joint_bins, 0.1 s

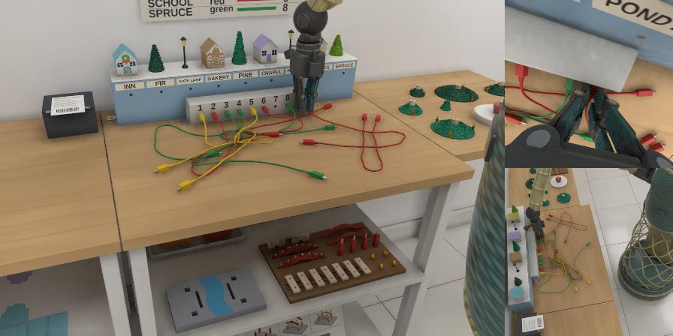R joints 134 44 -10 97 -40 -33 37, 633 -624 838, -2 1 -100, -67 -75 1, 11. Torso joints 680. Camera 226 452 1299, 40 -76 -51, -88 -48 2

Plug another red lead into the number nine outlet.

128 128 128 128 128 128 128 0 128
